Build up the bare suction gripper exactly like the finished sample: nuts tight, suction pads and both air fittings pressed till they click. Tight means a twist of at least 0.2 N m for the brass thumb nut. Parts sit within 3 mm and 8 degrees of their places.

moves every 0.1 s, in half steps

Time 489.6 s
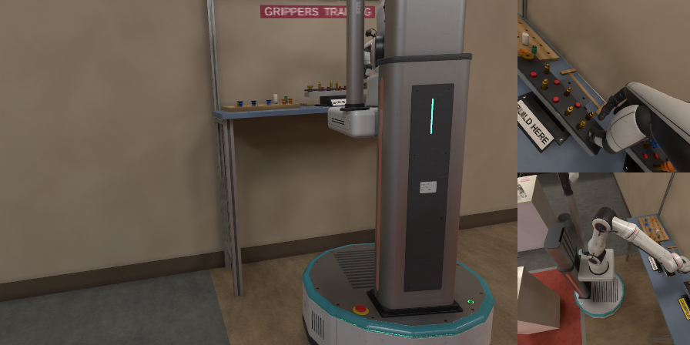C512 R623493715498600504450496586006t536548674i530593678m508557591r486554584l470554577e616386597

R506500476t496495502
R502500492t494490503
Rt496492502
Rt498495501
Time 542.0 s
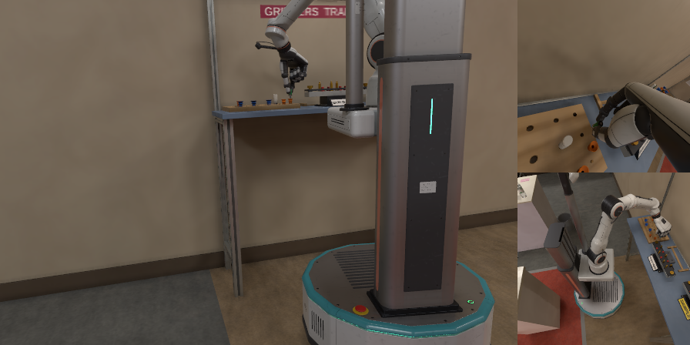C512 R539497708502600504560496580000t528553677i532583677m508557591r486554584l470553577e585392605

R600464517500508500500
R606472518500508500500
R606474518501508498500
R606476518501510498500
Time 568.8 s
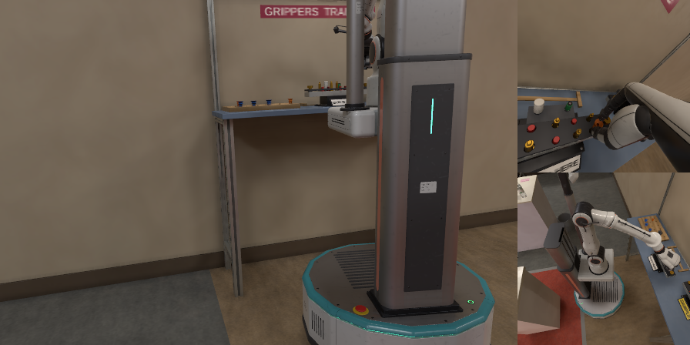C512 R617488704497599511544491590000t530551677i530585681m508557591r486554584l470553577e609384571

hold
hold
Rt500505499
Rt501508498
Rt503511497
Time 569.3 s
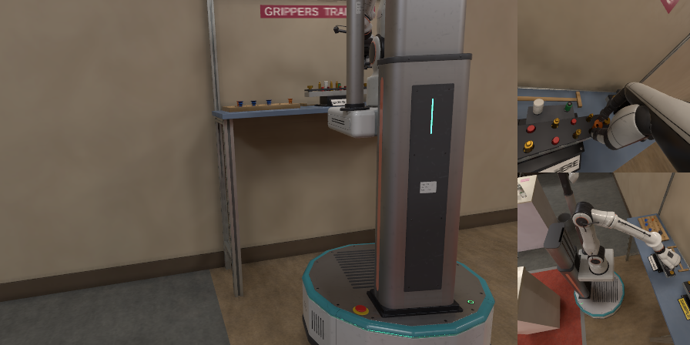C512 R617487705497599511544491589001t530548678i530583680m508557591r486554584l470553577e609384571

Rt508494499i500508501
Rt509486498
Rt509486498i499508500
Rt500482499i499507500
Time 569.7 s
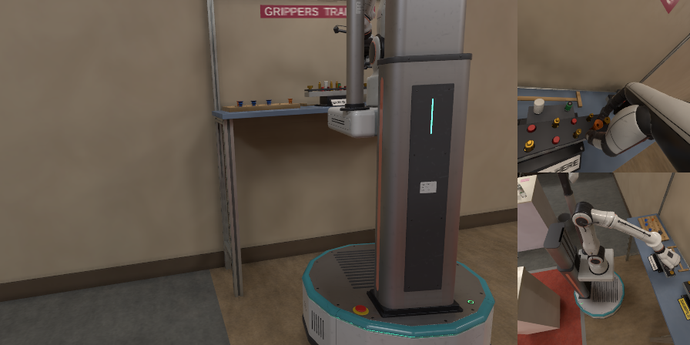C512 R617487704497599511544491589017t540536676i529591681m508557591r486554584l470553577e609384571

Rt494494501i500507500
Rt492500501i501507500
Rt494505501i501507499
Ri501504499
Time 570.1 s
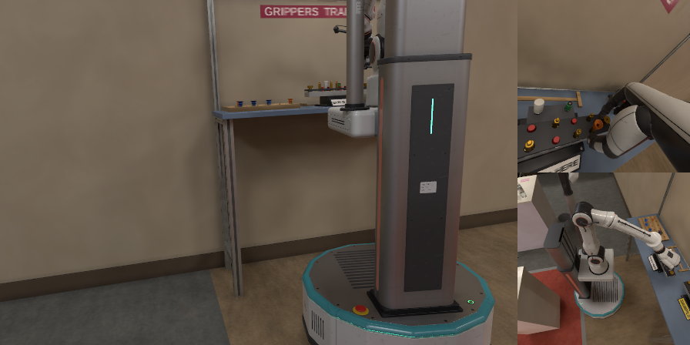C512 R617487704497599511544491589024t532533677i530599680m508557591r486554584l470553577e609384571

Rt499502500i500501499
Ri500497498
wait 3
R503482499
R496462498
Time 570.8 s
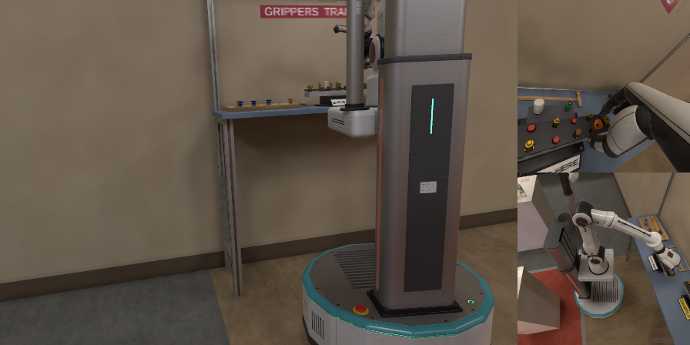C512 R617486704497599511544491589021t531534677i530597678m508557591r486554584l470553577e609384571

R471450496
R441452491498502499500
R417472490496504498500
R400494488496504500500
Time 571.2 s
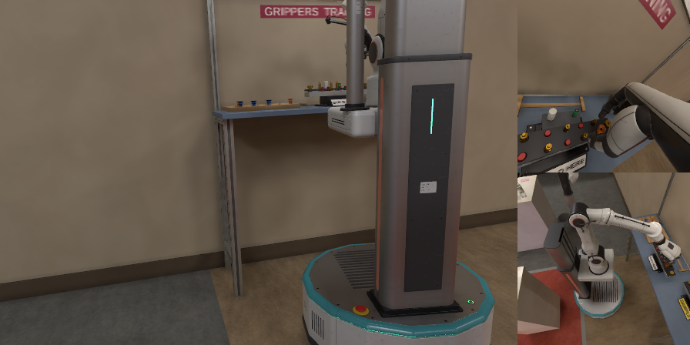C512 R606477703498599511545491589021t531534677i530597678m508557591r486554584l470553577e611384566

R396510487496504500500
R394514487497504501500
R394518487497504501500
R394518487496504500500
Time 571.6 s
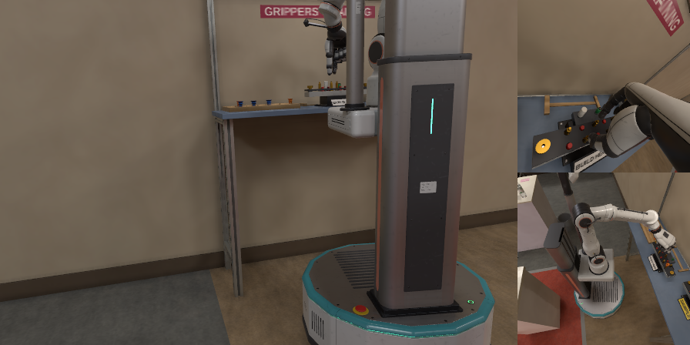C512 R584479699499600510549492587021t531534677i530597678m508557591r486554584l470553577e611384572

R396518487496504500500
R395520485497504501500
R395520485497504501500
R396518487496504500500
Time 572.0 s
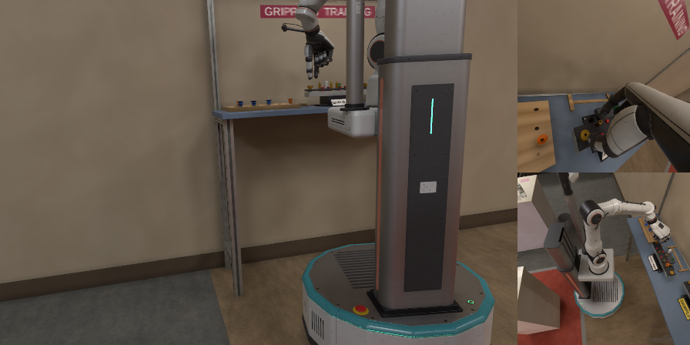C512 R561483696501600509552492585021t531534677i530597678m508557591r486554584l470553577e605384582

R394518487496504500500
R397518486497504501500
R397518486497504501500
R398518487497502501500
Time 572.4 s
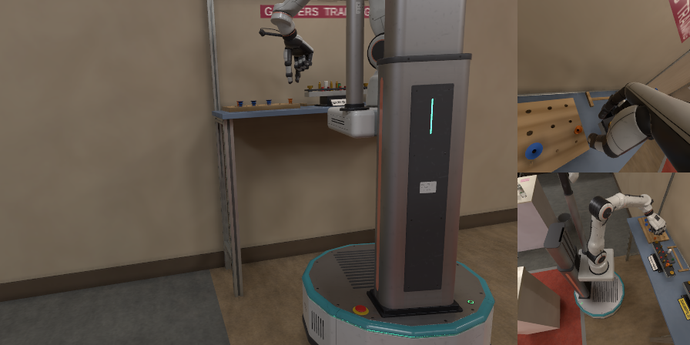C512 R538487693503600507555493583021t531534677i530597678m508557591r486554584l470553577e593386592

R396520487497502501500
R402526489497504501500
R411538489497504501500
R429548489497502501500
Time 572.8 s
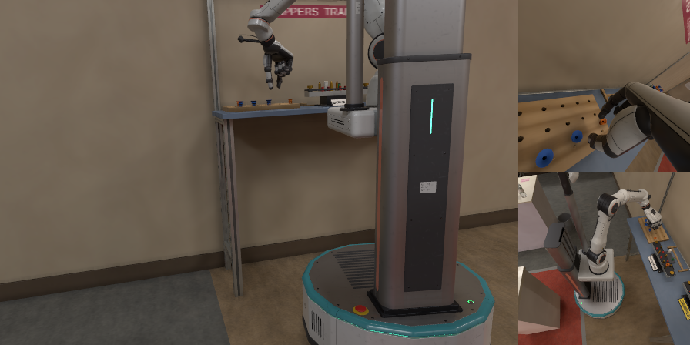C512 R517493690504600505558493581021t531534677i530597678m508557591r486554584l470553577e577393600

R458548494
R485540499
R500522500500500504500
hold
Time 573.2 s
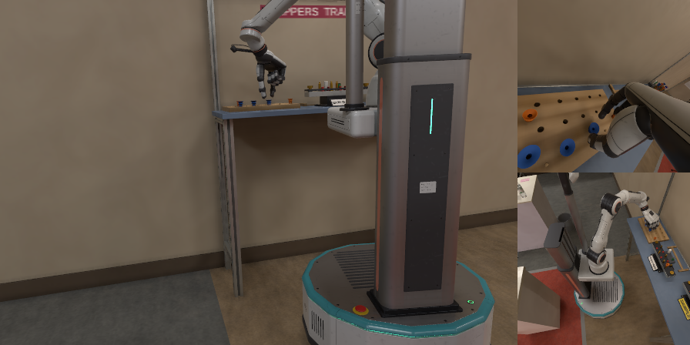C512 R511502689504600504558494581021t531534677i530597678m508557591r486554584l470553577e571396603

hold
R501496498500500500500
R501498498
R503506499
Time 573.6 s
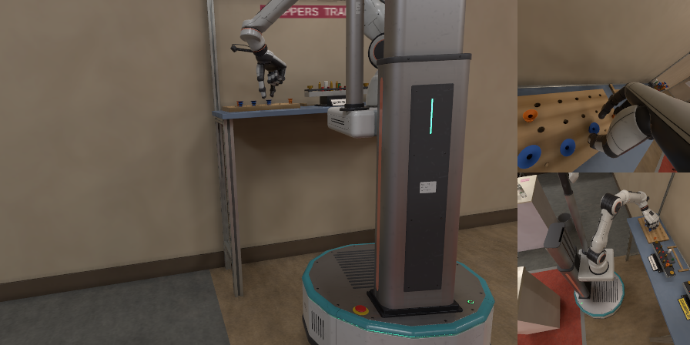C512 R510502689503600504558495581021t531534677i530597678m508557591r486554584l470553577e571396603

R504518497
R503526499
R501526498
R501520498
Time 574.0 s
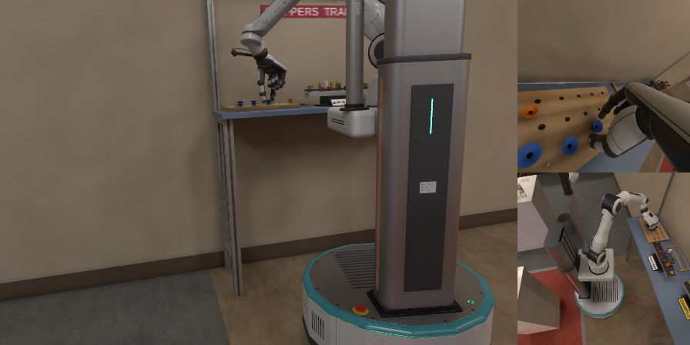C512 R511507689503600504558495581021t531534677i530597678m508557591r486554584l470553577e570398604

hold
hold
hold
R503498499
hold
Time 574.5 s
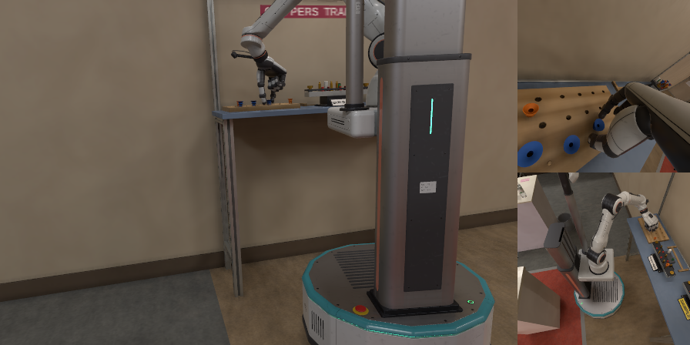C512 R511508689503600504558495581021t531534677i530597678m508557591r486554584l470553577e569398604

R504496500
hold
hold
hold
Rt499511500i500492500
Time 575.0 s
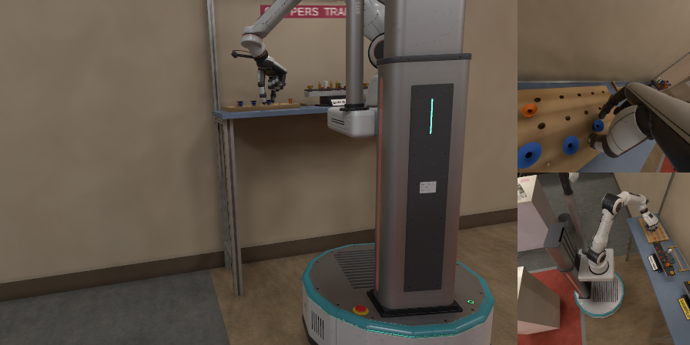C512 R511508689503600504558495581021t531535677i530597678m508557591r486554584l470553577e570398604

Rt499513500i500493501
Ri500493500
Ri500493500
Rt500504500i500491499
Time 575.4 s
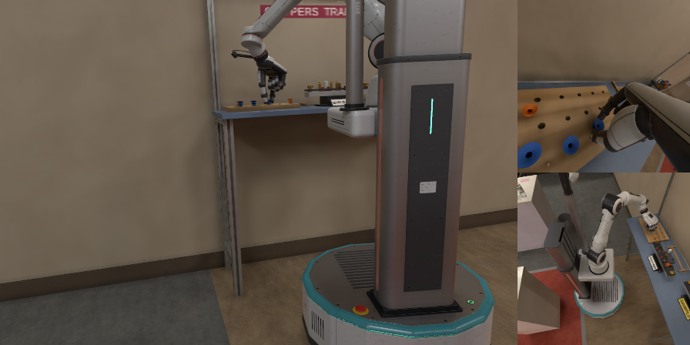C512 R511508689503600504558495581008t530545678i530590679m508557591r486554584l470553577e570398604

Rt500506499i500492500
Rt501510498i500490498
Rt501513497i500489498
Rt502514495
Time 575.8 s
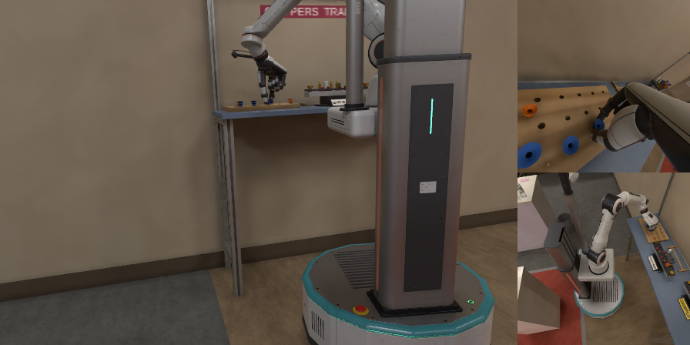C512 R511508689503600504558495581005t530546678i531588680m508557591r486554584l470553577e570398604

Rt503514495
hold
hold
R503480499
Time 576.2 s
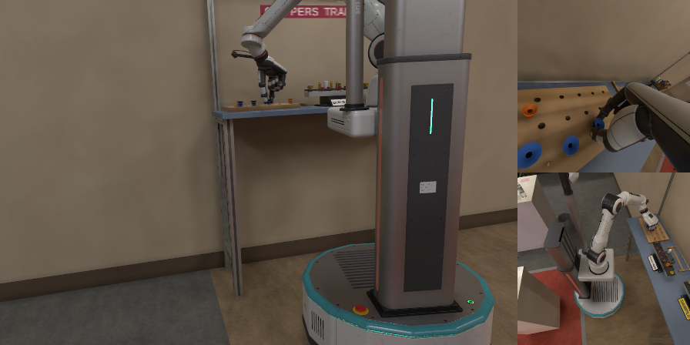C512 R511508689503600504558495581004t533548676i531589680m508557591r486554584l470553577e570398604

R507460499
R523438503
R545426508500502500500
R570432513500504500500
